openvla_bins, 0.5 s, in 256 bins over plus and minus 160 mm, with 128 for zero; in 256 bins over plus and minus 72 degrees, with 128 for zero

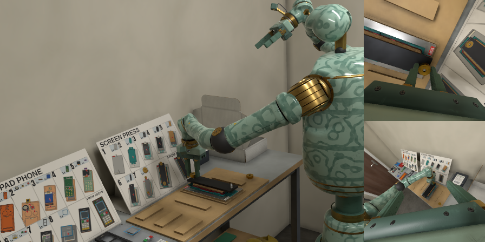R 315 -297 1894, -75 66 -2, -13 -12 98, 110. L 46 213 1975, 9 95 30, -84 -9 54, 29. Base. Camera 1705, -8 -95 -29

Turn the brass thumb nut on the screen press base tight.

128 128 128 128 128 128 255 128 128 128 135 200 151 54 128 128 128
